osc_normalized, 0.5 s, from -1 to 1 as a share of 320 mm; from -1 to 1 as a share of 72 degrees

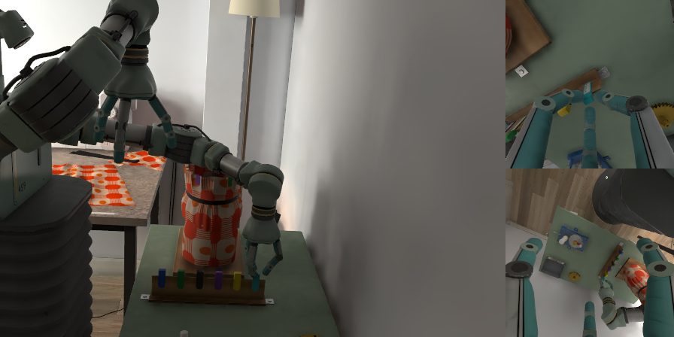R 357 -141 477, 0 0 -100, 0 100 0, 142, tips 0 -82 147, 71 41 147, -71 41 147. L 626 133 93, 0 0 -100, 100 9 0, 21, tips 0 19 146, 16 -9 146, -16 -9 146. Base. Camera 581 -1113 751, 1 95 -30, 100 2 8

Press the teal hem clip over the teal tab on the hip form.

[0.000, 0.000, 0.000, 0.000, 0.000, 0.000, -1.00, 0.000, 0.000, 0.000, 0.000, 0.000, 0.000, 0.000, 0.000, 0.000, 0.000, -0.001, -0.011, -0.001, 0.004, -0.002, 1.00, 0.000, -0.026, 0.000, -0.019, 0.011, 0.000, 0.023, 0.015, 0.000, 0.000, 0.000, 0.000]
